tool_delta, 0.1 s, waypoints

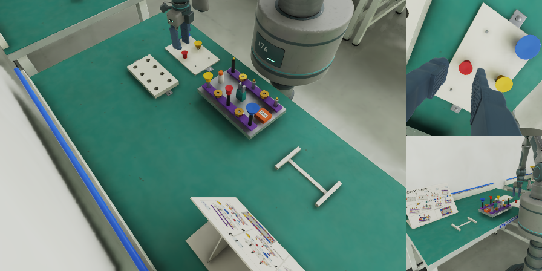R -101 751 941, 0 100 -1, 59 1 81, 37. Base. Camera 1652, -3 84 54, 100 3 0

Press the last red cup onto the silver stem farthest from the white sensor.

R502501502500501501500 B500499500
